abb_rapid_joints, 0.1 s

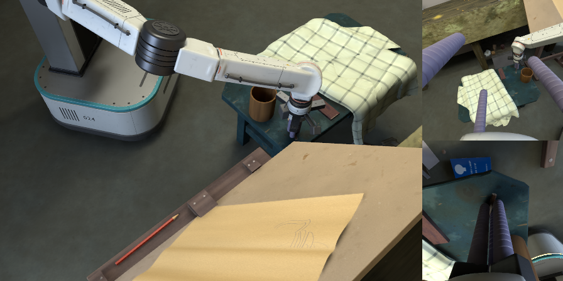R joints 88 28 64 53 83 79 2, 763 -278 373, 1 0 -100, -4 -100 0, 10. L joints 139 61 59 124 80 23 26, 623 82 859, 66 -68 -31, -71 -70 2, 116. Torso joints 326. Camera 723 -1061 1463, -15 53 -83, 97 25 -2
T_ROB_R: MoveAbsJ [88.3,27.9,63.6,53.0,83.3,79.2,2.3], vmax, fine, tool0;
T_ROB_R: g_MoveTo 9.6;
T_ROB_L: MoveAbsJ [139.3,61.4,58.6,123.6,80.2,22.8,26.3], vmax, fine, tool0;
T_ROB_L: g_MoveTo 116.0;
Set_torso [325.7];

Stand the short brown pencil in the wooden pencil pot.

T_ROB_R: MoveAbsJ [88.4,29.1,63.1,54.3,83.7,79.0,-13.3], vmax, fine, tool0;
T_ROB_R: g_MoveTo 8.3;
T_ROB_L: MoveAbsJ [139.3,61.4,58.6,123.5,80.3,22.9,26.2], vmax, fine, tool0;
